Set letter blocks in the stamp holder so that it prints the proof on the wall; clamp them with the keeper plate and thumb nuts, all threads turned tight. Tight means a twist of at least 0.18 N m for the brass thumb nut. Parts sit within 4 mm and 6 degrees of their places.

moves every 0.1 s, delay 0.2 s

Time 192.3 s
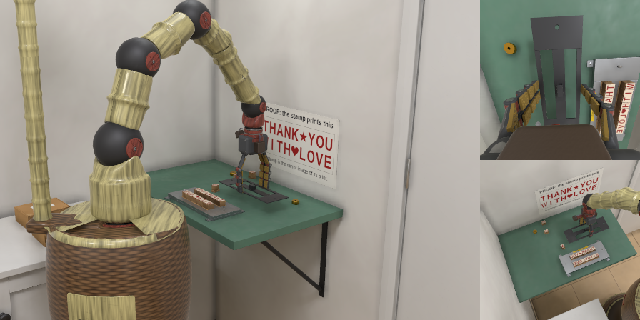C516 R511664743500600501419500441092e464523683

R436496489
R437497490
R446498491
R457498493
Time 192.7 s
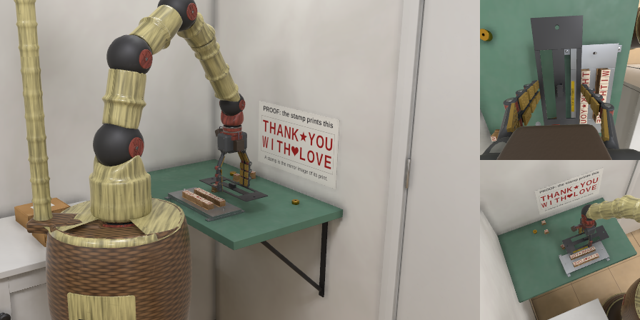C516 R491662741501600500419501441092e453517680

R470499495
R480501496
R490504497
R495506498
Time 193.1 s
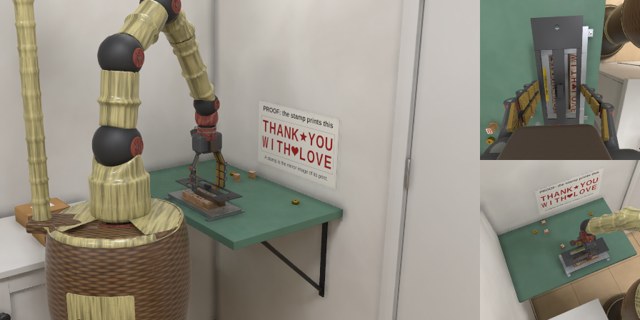C516 R473662738501600500419501441092e444513677

R499507499
R500506499
R500503499
R499501499
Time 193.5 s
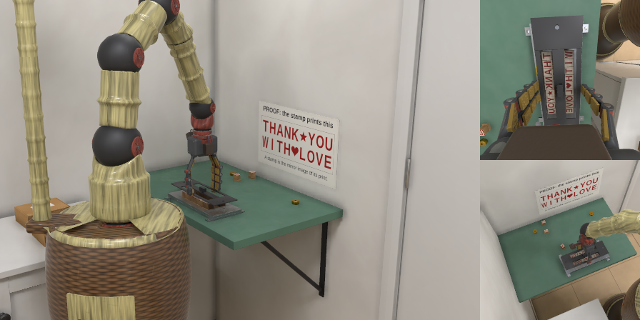C516 R470665738500600500419500441092e443514679

hold
hold
hold
R500498499
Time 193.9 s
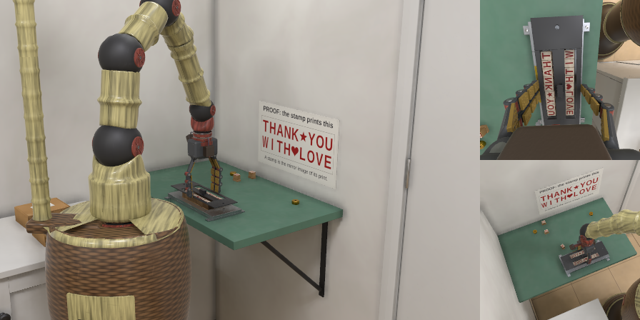C516 R470667738500600500419500441092e444515679

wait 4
R500498499
hold
hold
R500499499
R500500499
R500501499
R500501500
R500501499
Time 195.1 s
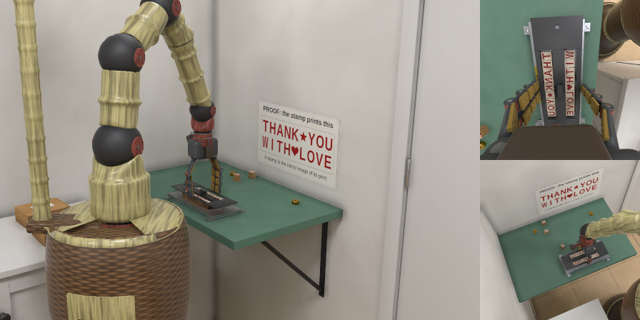C516 R470667738500600500419500441092e444515680

R500500499
R499500499
R499500499
hold
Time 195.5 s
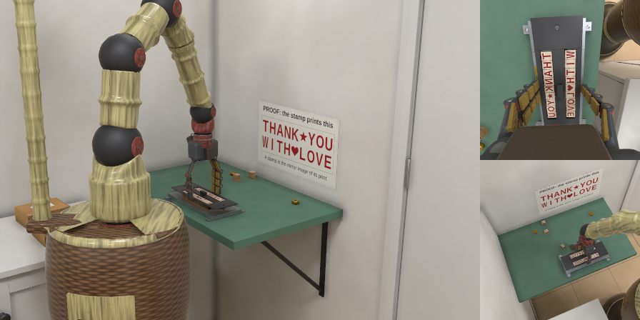C516 R470668738500600500419500441092e444516680

hold
hold
R500500499
R500502499
R499503499
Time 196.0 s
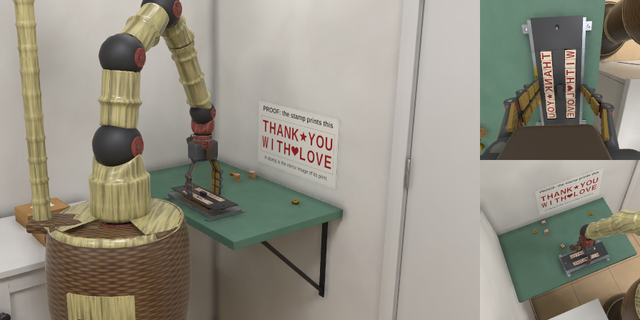C516 R470669738500600500419500441092e444516681

R499503499
R499504499
R500504499
R500503499
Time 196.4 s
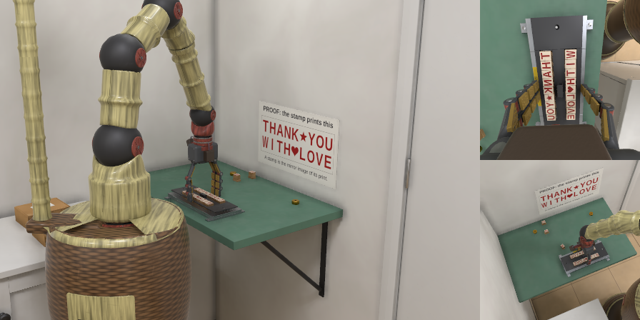C516 R470671738500600500419500441092e445517682

R500502499
hold
hold
R500500499500500500510
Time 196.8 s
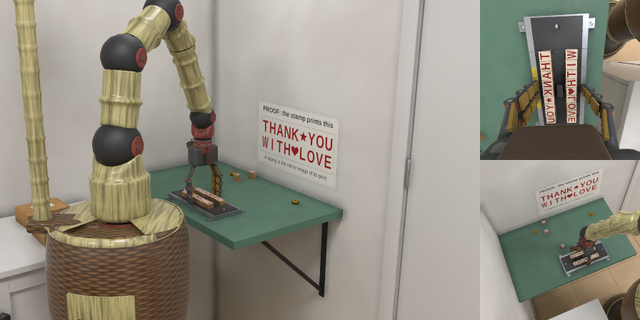C516 R470673738500600500419500441092e445518683

hold
hold
hold
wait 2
R499498499
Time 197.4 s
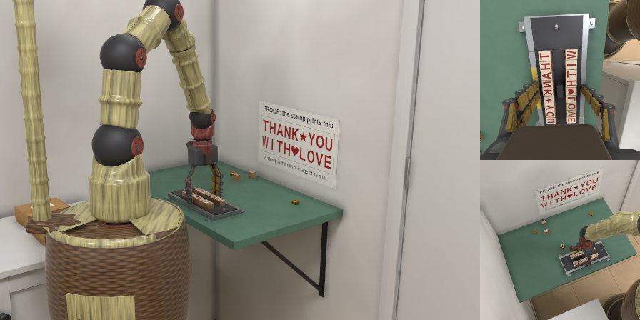C516 R470673738500600500419500441097e445519683

hold
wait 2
R500485499
R500473501500498500460
R503468509500491500460
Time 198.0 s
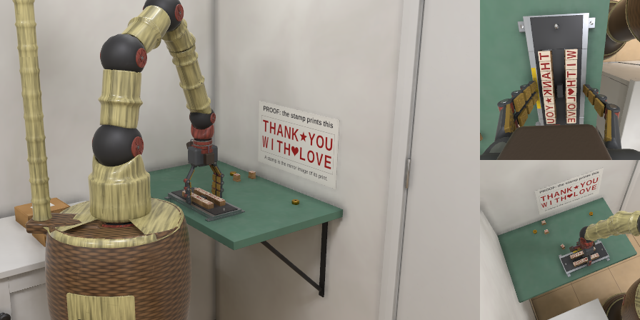C516 R470673738500600500419500441102e445519683

R505475518500482500460
R510484536500466500500
R514492550500453500500
R517498557500446500500
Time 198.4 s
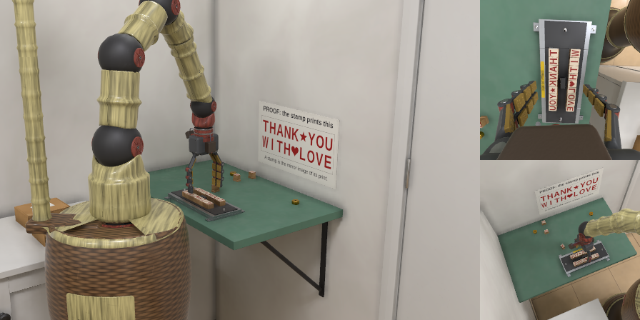C516 R471663741500600501427501431102e444514680

R517499558501445500500
R516498557501445500500
R516497556501445500460
R516498556502445500460
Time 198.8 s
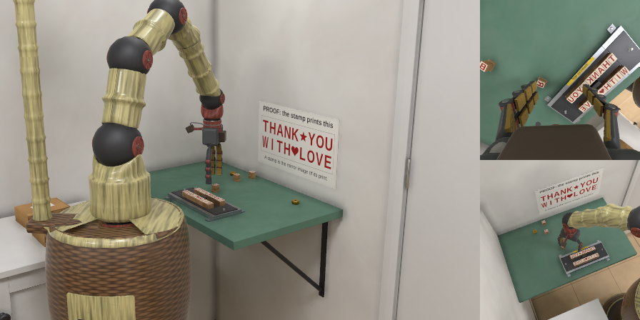C516 R478661764500600499491499400097e448522692

R517499557502445500460
R517499557502445500464
R516499557502445500500
R515499554501447500500
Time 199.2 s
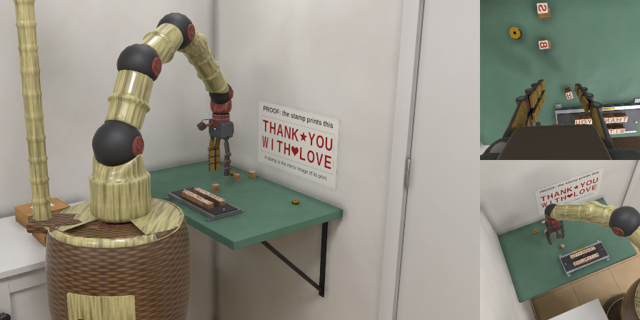C516 R485661787499600499564500424063e452535706

R515499552501449500500
R513499546502455500500
R510500538502462500500
R506502525502473499500
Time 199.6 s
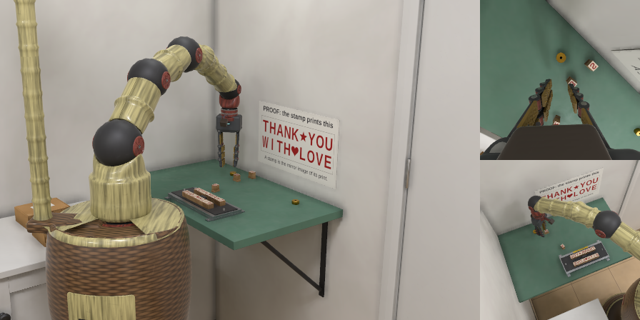C516 R492661810499600498599501489036e456554720

R503504514502484499500
R500504505501493499500
R499503501501498500500
R499502499
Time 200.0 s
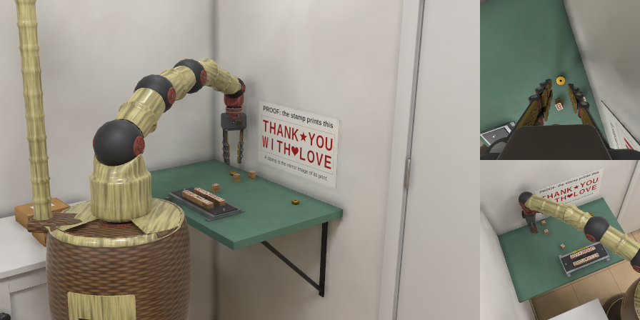C516 R496662822499600499596501528036e459569727

R499501498
hold
hold
R499498498
